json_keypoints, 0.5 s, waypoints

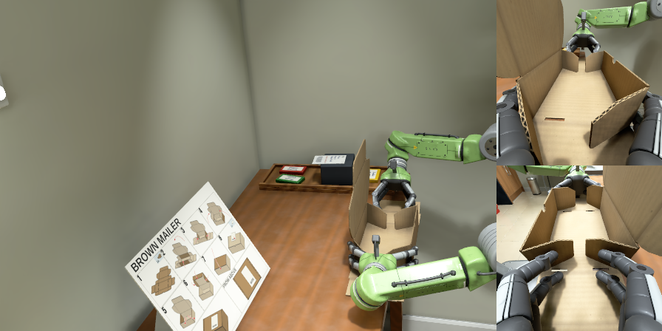R 540 -123 814, 1 83 -56, 100 -2 0, 59, tips 18 -39 146, 18 36 146, -18 34 146, -18 -34 146. L 546 98 808, 2 -98 -21, -100 -2 0, 126, tips 18 86 137, 18 -85 140, -18 -82 140, -18 87 138. Base. Camera 374 1415 1638, 34 -86 -38, -94 -32 -12
{"right": {"points": [538.3, -223.0, 881.4, 500.2, -122.9, 814.4, 579.7, -124.1, 814.6], "thumb": [18.3, -39.0, 146.3], "index": [18.4, 36.5, 146.2], "middle": [-18.4, 34.5, 146.1], "ring": [-18.4, -34.2, 145.9]}, "left": {"points": [543.9, 215.1, 832.6, 473.2, 96.3, 807.4, 619.2, 99.1, 807.7], "thumb": [18.0, 86.1, 137.0], "index": [18.4, -85.0, 140.5], "middle": [-18.4, -82.1, 140.0], "ring": [-18.4, 86.6, 138.0]}, "base": [0.0, 0.0, 0.000]}

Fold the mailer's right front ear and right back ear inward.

{"right": {"points": [538.3, -223.1, 881.2, 489.3, -122.7, 814.2, 590.8, -124.3, 814.3], "thumb": [18.3, -50.2, 146.4], "index": [18.4, 47.0, 146.4], "middle": [-18.4, 46.2, 146.3], "ring": [-18.4, -46.3, 146.2]}, "left": {"points": [543.7, 214.3, 831.8, 473.2, 95.4, 807.0, 619.2, 98.4, 807.1], "thumb": [18.0, 86.1, 136.5], "index": [18.4, -81.3, 141.9], "middle": [-18.4, -72.1, 144.0], "ring": [-18.4, 73.4, 144.3]}, "base": [0.1, -0.1, 0.000]}
